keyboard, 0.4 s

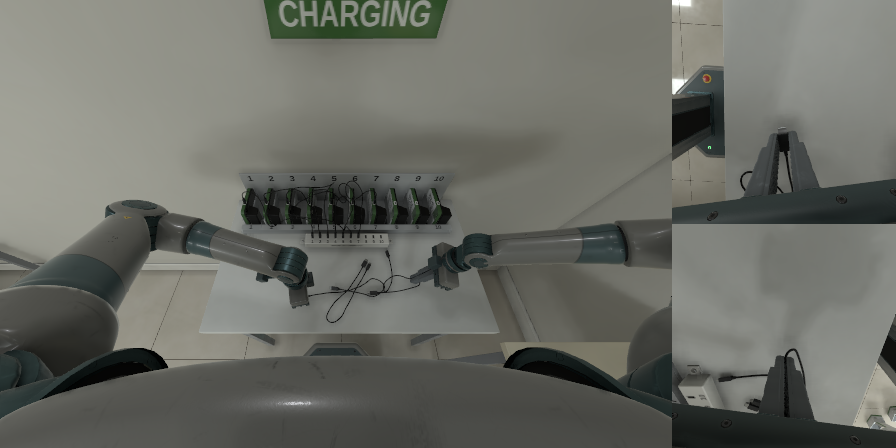R 271 753 276, -34 94 6, -18 -1 -98, 2. L -109 757 218, 0 100 0, -21 0 98, 15. Base. Head 0 56. Camera 804, 0 83 56, 100 0 0

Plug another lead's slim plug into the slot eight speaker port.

R> x2 L> x7
